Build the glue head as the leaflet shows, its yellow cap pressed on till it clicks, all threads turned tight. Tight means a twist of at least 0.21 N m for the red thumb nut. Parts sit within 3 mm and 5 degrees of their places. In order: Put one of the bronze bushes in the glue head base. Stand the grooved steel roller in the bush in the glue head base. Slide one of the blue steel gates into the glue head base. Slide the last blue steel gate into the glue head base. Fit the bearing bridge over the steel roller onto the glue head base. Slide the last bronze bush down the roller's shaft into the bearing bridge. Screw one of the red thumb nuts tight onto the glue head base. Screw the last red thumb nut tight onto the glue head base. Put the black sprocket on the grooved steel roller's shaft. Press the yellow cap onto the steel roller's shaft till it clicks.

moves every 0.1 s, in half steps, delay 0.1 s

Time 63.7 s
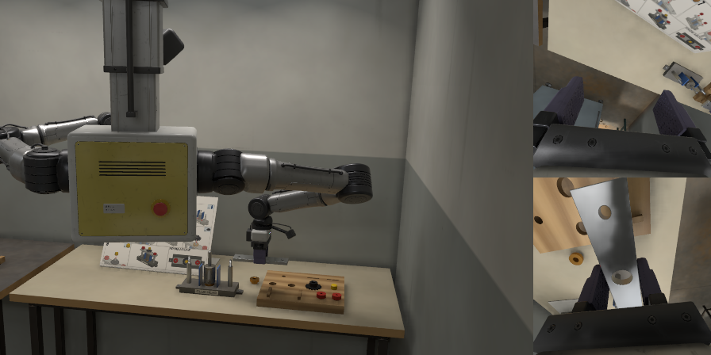C512 R493658665500600500485500401040e561583625 L363599701500600500599500511094e294568660

R403460534e453544593
R404462531
R404460531
R404462531
R402474532
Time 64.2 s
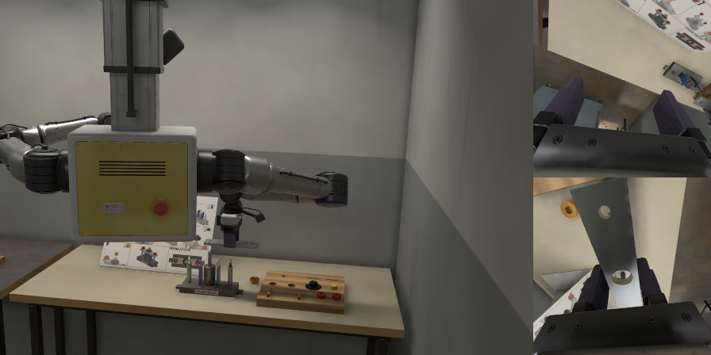C512 R471649672500600500485500401040e548594649 L363599702500600500599500511094e294568660

R408494531
R438530520
R473560509
R497566499
R502550499
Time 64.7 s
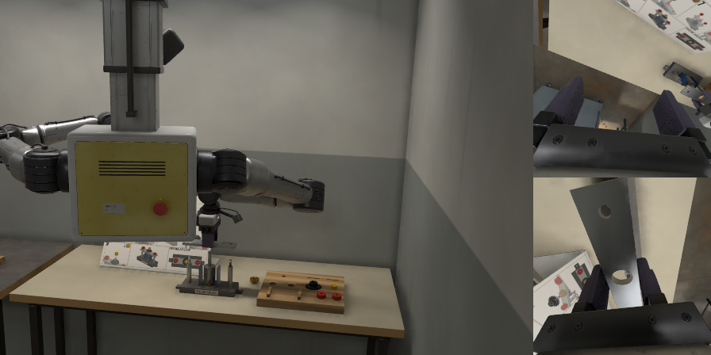C512 R452653679500600500485500401040e533603664 L363599701500600500599500511094e294568660

R501538502
R501530502
R502518499
hold
hold
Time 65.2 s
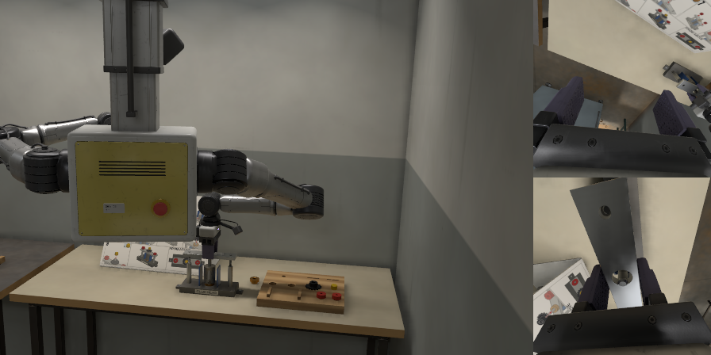C512 R452661678500600500485500401040e532608663 L363599701500600500599500511094e294568660

hold
hold
R500504500
R498510501
R497516499
R497516499
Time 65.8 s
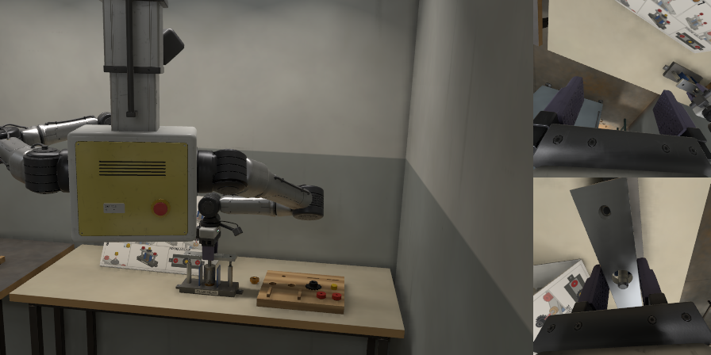C512 R452663679500600500485500401040e532608662 L363599701500600500599500511094e294568660

R500518500
R500520500
R500522500
R500518500
R500510500
